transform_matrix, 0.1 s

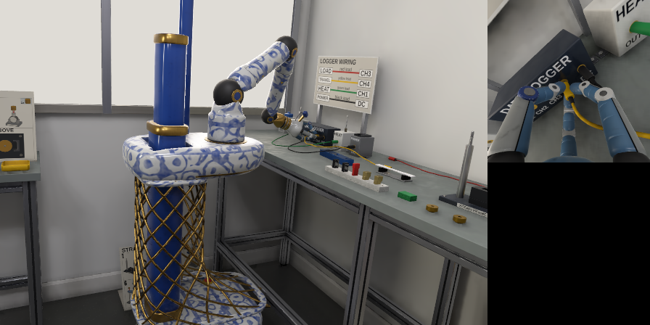R 599 183 891, 92 -15 -35, -38 -36 -85, 8, tips 0 -14 145, 9 5 145, -10 6 146. Base. Camera -558 -1350 1190, 45 86 -23, 89 -44 7
matrix: 0.006 -0.383 0.924 0.599 -0.920 -0.364 -0.145 0.183 0.392 -0.849 -0.354 0.891; gripper: 0.008; thumb: 0.000 -0.014 0.145; index: 0.009 0.005 0.145; middle: -0.010 0.006 0.146
base: 0.000 0.000 0.000

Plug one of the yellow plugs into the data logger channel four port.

matrix: 0.006 -0.386 0.923 0.606 -0.920 -0.364 -0.147 0.184 0.392 -0.848 -0.357 0.891; gripper: 0.015; thumb: 0.000 0.009 0.132; index: -0.017 -0.010 0.124; middle: 0.017 -0.010 0.124
